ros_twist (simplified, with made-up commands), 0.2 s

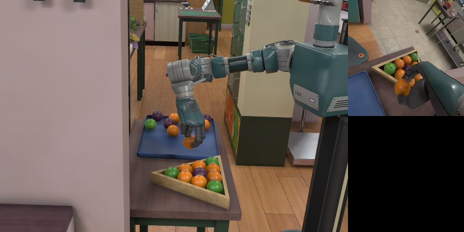R 510 -14 878, 2 -21 -98, -15 97 -21, 38, tips 15 18 124, 23 71 125, 6 71 125, -10 42 56, -22 41 51. Camera 973 1044 1419, -33 -87 -37, -94 34 3

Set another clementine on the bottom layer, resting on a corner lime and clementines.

twist: {linear: {x: 0.144, y: 0.177, z: 0.022}, angular: {x: -0.03, y: -0.01, z: 0.04}}
gripper: {position: 0.023}
thumb: {thumb_x: 0.000, thumb_y: 0.000, thumb_z: 0.000}
index: {index_x: 0.000, index_y: 0.000, index_z: 0.000}
middle: {middle_x: 0.000, middle_y: 0.000, middle_z: 0.000}
ring: {ring_x: -0.005, ring_y: 0.008, ring_z: -0.004}
little: {little_x: 0.000, little_y: 0.000, little_z: 0.000}
